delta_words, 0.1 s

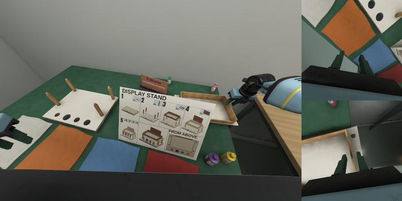R 510 490 419, 3 98 20, 99 0 -14, 30. L -450 347 122, 0 100 0, 95 0 31, 46. Base. Camera 1372, 0 74 67, 100 0 0

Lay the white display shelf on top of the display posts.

R right 1 down 21 near 1 tipaway 0
